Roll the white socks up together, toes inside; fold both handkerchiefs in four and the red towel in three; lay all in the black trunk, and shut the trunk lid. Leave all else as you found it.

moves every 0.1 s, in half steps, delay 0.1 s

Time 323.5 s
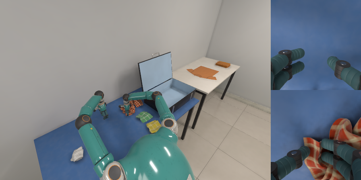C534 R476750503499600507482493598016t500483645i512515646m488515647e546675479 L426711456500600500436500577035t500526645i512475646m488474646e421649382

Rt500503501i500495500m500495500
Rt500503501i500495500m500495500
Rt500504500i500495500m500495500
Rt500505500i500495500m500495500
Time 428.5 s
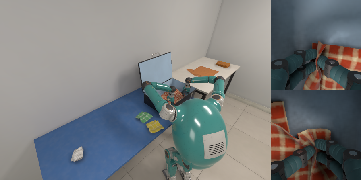C534 R652748574500600500564500424000t500489646i512505647m488506647e714670537 L594747528500600500435500576000t500510646i512495647m488495647e525665509

Rt500509496i500494497m500495497
Rt500522489i500484492m500485492
Rt500533480i500476485m500477486
Rt500535477i500474483m500474484
Ri500474484
hold
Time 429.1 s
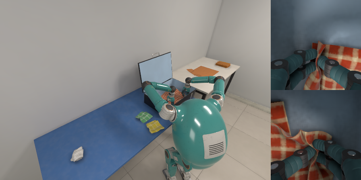C534 R652749574500600500564500424000t500491645i512503646m488504646e714670537 L594747528500600500435500576000t500510646i512495647m488495647e525665509

R502504496m500475485
hold
R504504497
hold
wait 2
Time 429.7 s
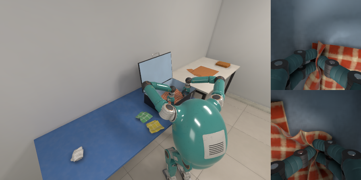C534 R652749574500600500564500424000t500491645i512503646m488504646e714670537 L594747528500600500435500576000t500510646i512495647m488495647e525665509

hold
R503502499
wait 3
R497482501 L501486498
R493462505 L502470496e501476494
R490444511t500532478 L500456500
R490438511 L498446504
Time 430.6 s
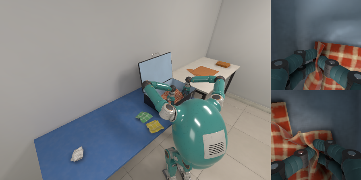C534 R652745574500600500564500424000t500491645i512503646m488504646e714669537 L594744527500600500435500576000t500510646i512495647m488495647e525663508

R490430511 L494436508
R489424512e487470500 L490426511
R488420514e485466499 L489422512
R489426512 L489426512
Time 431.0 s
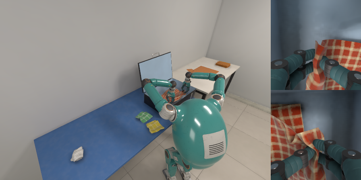C534 R650730577500600500564500424000t500491645i512503646m488504646e712663537 L593731529501600500435500576000t500510646i512495647m488495647e523656505

R492454507 L494454508
L498484504
hold
hold
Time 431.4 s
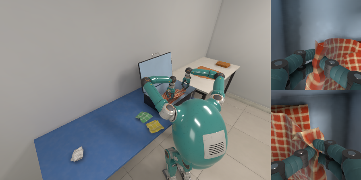C534 R648720579500600500565500424000t500491645i512503646m488504646e710660537 L591720531500600500435500576000t500510646i512495647m488495647e522652503

hold
hold
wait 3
R496474512 L493464510
R491450522 L488428519
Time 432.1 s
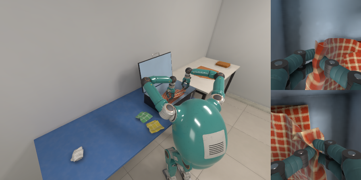C534 R648718580500600500564500424000t500491645i512503646m488504646e709659537 L591718531500600500436500576000t500510646i512495647m488495647e522651502

R485438524 L485412524
R485440524 L484414523e505462482
R483434527502500501500 L483414525502500501500
R481428528504500502500 L479414527504500502500
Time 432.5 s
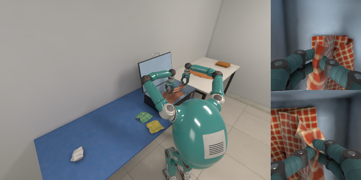C534 R645706584500600500564500424000t500491645i512503646m488504646e704656538 L588701536500600500435500576000t500510646i512495647m488495647e522645500

R477422531504500505500 L475414530505500503500
R473418534504500505500 L472414533507500504500
R471416534507500504500 L471414534508500502500
R469414533507500504500e437462499 L470414536508500502500
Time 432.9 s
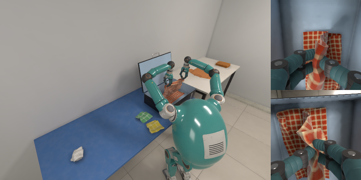C534 R640689592497600503564504424000t500491645i512503646m488504646e695651540 L582682543499600504435496576000t500510646i512495647m488495647e524639497

R469412533506500505500e428460496 L470414536508500502500
R473418531506500505500 L473418534508500502500
R484452519 L483450520505500503500
R494482508
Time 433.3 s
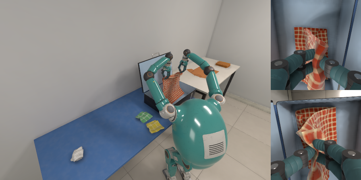C534 R634672598493599507564510424000t500491645i512503646m488504646e680643539 L576665550498600509435492576000t500510646i512495647m488495647e528633495

hold
hold
hold
hold
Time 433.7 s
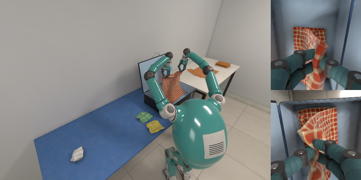C534 R633671599493599508564510424000t500491645i512503646m488504646e677643539 L576664550497599510436491576000t500510646i512495647m488495647e529633495

hold
hold
hold
hold
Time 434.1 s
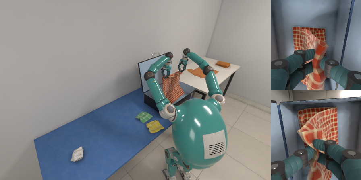C534 R633671599493599508564510424000t500491645i512503646m488504646e677643539 L576664550497599510435491576000t500510646i512495647m488495647e529633495

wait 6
R495466506512500511500 L495466506514500507500
R488432514524500519500 L488432514527500517500
R488416514528500524500 L488416514533500519500
R487420516528500524500 L486420513531500518500
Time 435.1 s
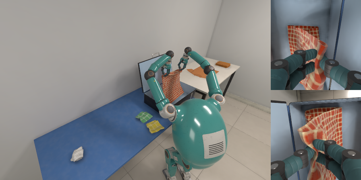C534 R632664601486598516563521425000t500491645i512503646m488504646e680640537 L574657552492598520436480574000t500510646i512495647m488495647e530629492

R486422518530500525500 L485420517531500518500
R485422517530500525500 L485420517532498521500
R487420516528500524500 L487422516532498521500
R486422518528500524500 L487422516532500521500e517468471
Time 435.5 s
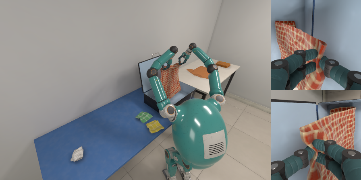C534 R629647605470588536557547433000t500492645i512503646m488504646e685636534 L571639556478588541441454566000t500510646i512495647m488495647e534622487

R484426519528500524500 L484426519532500521500
R483430520528500524500 L483430520529498522500
R482436522528500524500 L482436522527496526500
R481440524528500524500 L484440523526496527500
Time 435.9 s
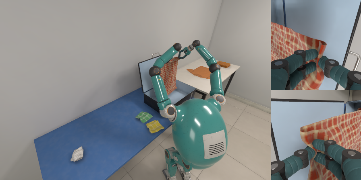C534 R625630609455572553546569445000t500492645i512503646m488504646e687634532 L567623560465572559449432553000t500510646i512495647m488495647e538616482

R480442526528500524500 L481442524526496527500
R480444526528500524500 L480442526526496527500e512498504
R478444525528500524500 L480444526525496526500e510504507
R480444526528500524500 L480444526525494526500e511502506
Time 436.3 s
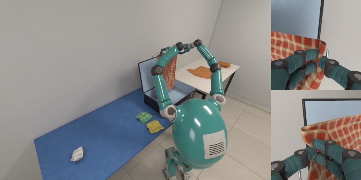C534 R620615615444548567531588463000t500492645i512503646m488504646e690635532 L562608566449549571466413535000t500510646i512495647m488495647e542614482

R478444525528500524500 L478442525525494529500e505504507
R478442525528500524500 L481442524525496529500e502510514
R477444526528500524500 L480446526526496527500e498516521
R480450526526500520500 L480448526525496526500e498518521
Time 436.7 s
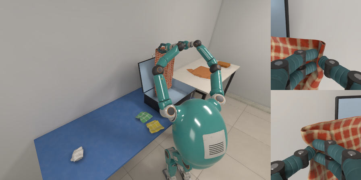C534 R616603620438526574517597480000t500492645i512503646m488503646e689636533 L558596571440527575481404520000t500510646i512495647m488495647e544615484

R488466514518500514500t500531479 L487466516516498517500e497512514
hold
hold
hold
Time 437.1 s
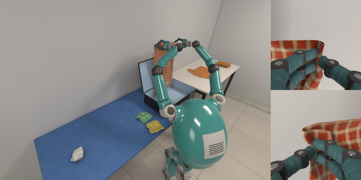C534 R613596623436510576507599492000t500492645i512503646m488503646e687637534 L555589575436510576493401508000t500510646i512495647m488495647e543618487

hold
hold
R499500502
R499500502 L497502501
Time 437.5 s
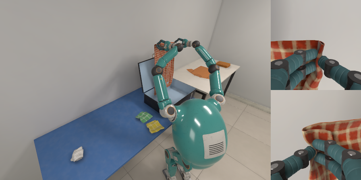C534 R613596623436510576507599492000t500492645i512503646m488503646e687637534 L555589575436510576493401508000t500510646i512495647m488495647e543618487

hold
hold
hold
hold
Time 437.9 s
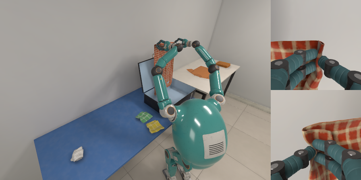C534 R613596623436510576507599492000t500492645i512503646m488503646e687637534 L555589575436510576493401508000t500510646i512495647m488495647e543618487

hold
hold
hold
hold
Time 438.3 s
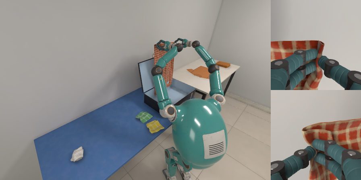C534 R613596623436510576507599492000t500492645i512503646m488503646e687637534 L555589575436510576493401508000t500510646i512495647m488495647e543618487

hold
hold
hold
hold
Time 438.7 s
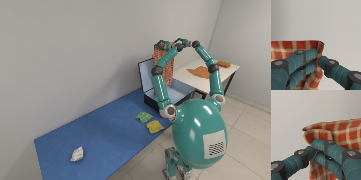C534 R613596623436510576507599492000t500492645i512503646m488503646e687637534 L555589575436510576493401508000t500510646i512495647m488495647e543618487

hold
hold
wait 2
R504508502498500499500 L504504502498500499500
R507518504496500498500 L507508504497500496500
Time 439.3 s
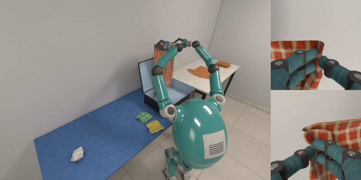C534 R613596623436510576507599492000t500492645i512503646m488503646e687637534 L555589575436511576493401508000t500510646i512495647m488495647e543618487

R509522505496500495500 L509512505496500495500
R509520505496500495500 L507512504496500495500
R509520505495500497500 L507512504495500497500
R507520504495500497500 L507512504495500497500
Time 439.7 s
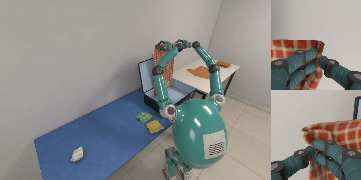C534 R614601624436515576510599489000t500492645i512503646m488503646e688638535 L556592576437515576490401511000t500510646i512495647m488495647e544618488

R507520504497500496500 L509512505496500495500
R507520504497500496500 L507510504
R509520505496500495500 L507510504497500496500
R510520503494500495500 L509514500494500495500
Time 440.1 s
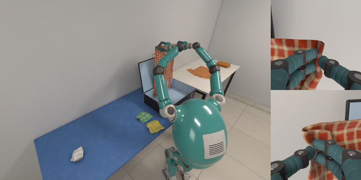C534 R616605625437519575512598486000t500492645i512503646m488503646e690639535 L558594577437518575488402514000t500510646i512495647m488495647e546619489

R516524490489500492500 L514520490489500492500
R524526476484500487500 L522524475484500487500
R528524467481500484500 L527524466482502482500
R527522465480500483500e513482484 L527522465484504478500
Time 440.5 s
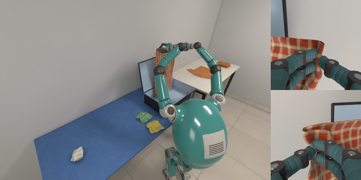C534 R621611621439533572521595475000t500492645i512503646m488503646e693639534 L563600573440533573478406525000t500510646i512495647m488495647e548618489

R530520464480500483500e514482482 L526522464486508475500
R530520464481500484500 L527520462488510471500
R531520462481500484500 L529520461489510469500
R531520462479500484500 L531520462489510469500
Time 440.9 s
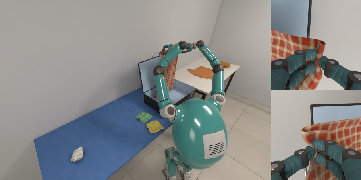C534 R627616613444550567532587462000t500492645i512503646m488503646e696635531 L569605564454550573462414535000t500510646i512495647m488495647e546618488

R531520462479500484500 L528520463487512468500
R530522464480500483500 L528520463484512469500
R531524462481500484500 L529524461483510471500
R535528459481500485500 L533528459486508475500
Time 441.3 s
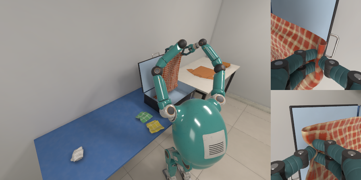C534 R634621605451565558542576450000t500492645i512503646m488503646e698634529 L576610556473566570448429547000t500510646i512495647m488495647e542619487

R542536454484500487500 L537536454488506480500
R545544449489500490500 L543546448490504486500
R546556447489500492500 L547556445489502492500
R546564447487500491500 L547562445485500494500e496502503
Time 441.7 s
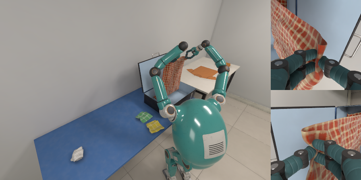C534 R642629595456573553547569444000t500492645i512503646m488503645e706636526 L584618547482573566442438553000t500510646i512495647m488495647e539620488

R541568451482498486500 L542568454478500495500e502500501
R536570458478498482500 L536570458472500492500e503506506
R530574464475500478500 L533574463469500491500e503512515
R527568469474500480500 L527570469468500492500e501506507
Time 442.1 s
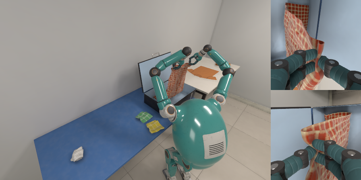C534 R651645585465584542554555436000t500492645i512502646m488503645e717641523 L593633536486584553439450562000t500510646i512495647m488495647e539621489

R517542480484500487500 L516542481478500495500e500500500
R506516492494500495500 L506514492e499500497
hold
hold
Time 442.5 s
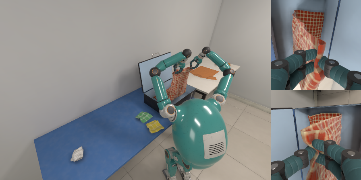C534 R654653581472590534558544431000t500492645i512502646m488503645e718642523 L596641532488590542438460568000t500510646i512495647m488495647e539622490

hold
hold
hold
R500498500 L502498501
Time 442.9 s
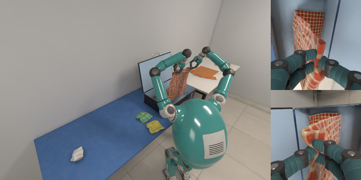C534 R654652581472590534558544431000t500492645i512502646m488503645e718642523 L596641533488590542438460568000t500510646i512495647m488495647e539622490

hold
hold
hold
hold
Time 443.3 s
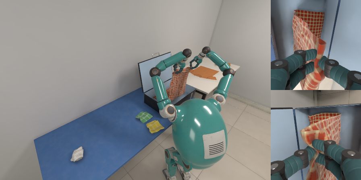C534 R654652581472590534558544431000t500492645i512502646m488503645e718642523 L596640533488590542438460568000t500510646i512495647m488495647e540622490

hold
hold
hold
hold
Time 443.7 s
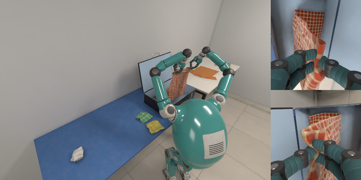C534 R654652581472590534558544431000t500492645i512502646m488503645e718642523 L596640533488590542438460568000t500510646i512495647m488495647e540622490

hold
hold
R513498484492500494500 L513500484490500497500
R527498466484500487500 L527500466480500494500
R532498460481500484500e497486494 L532498460476500494500
